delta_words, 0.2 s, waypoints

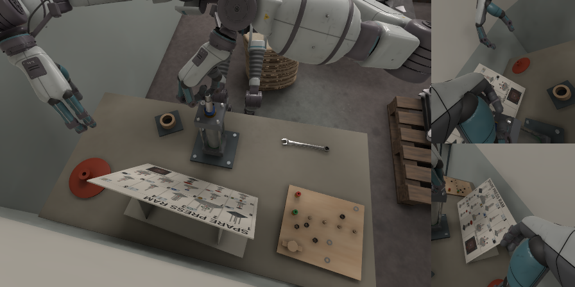R -390 485 349, 0 100 0, 47 0 -88, 87, tips 21 4 153, 34 111 155, 10 111 155. L -69 533 398, 6 99 -16, 85 3 53, 8, tips 24 -38 133, 26 -79 135, 9 -55 92. Base. Camera 789, -5 90 44, 100 6 0

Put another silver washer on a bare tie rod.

R right 0 close 1t500500500i500500500m500501500 L right 6 up 29 near 4 tipaway 0t500500500i500500500m500500499 B500500500
